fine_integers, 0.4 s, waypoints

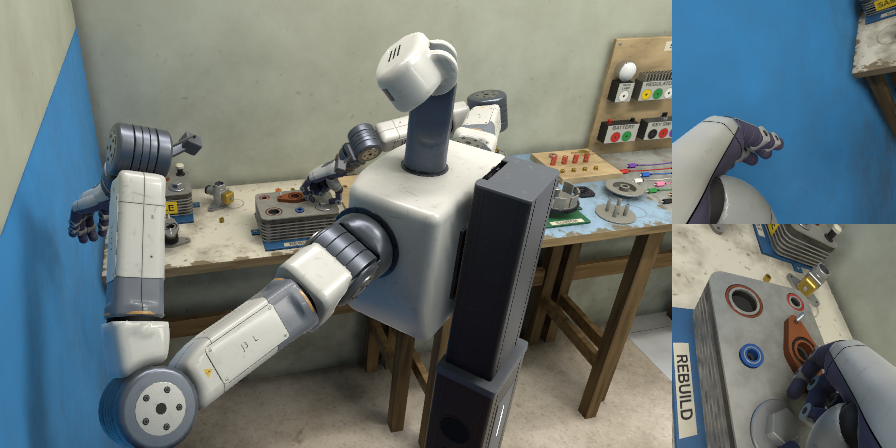R 462 -283 82, 0 0 -100, 98 18 0, 18, tips 6 25 106, 16 73 109, 6 44 74, -10 40 66, -21 39 60. L 366 385 341, 0 0 -100, -100 4 0, 96, tips 15 12 123, 21 -106 124, 4 -106 125, -13 -107 122, -28 -104 102. Base. Camera -362 863 879, 48 -71 -52, -82 -58 3
46188,-28339,8198,20093,24086,-22,1850,571,2474,10597,1638,7264,10862,644,4384,7386,-959,4048,6552,-2093,3940,5982,36573,38452,34067,-21724,22661,-10,9600,1504,1197,12309,2111,-10565,12424,400,-10619,12530,-1255,-10691,12154,-2815,-10437,10222,0,0,0

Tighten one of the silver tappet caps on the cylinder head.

45080,-29732,8108,20130,24121,-2,1715,1773,2454,10642,1664,6892,10745,644,4372,7356,-961,4048,6491,-2149,3942,5905,36615,38897,33920,-21752,22685,-63,9600,1503,1197,12309,2111,-10565,12424,400,-10618,12530,-1256,-10691,12154,-2816,-10436,10223,45,55,28
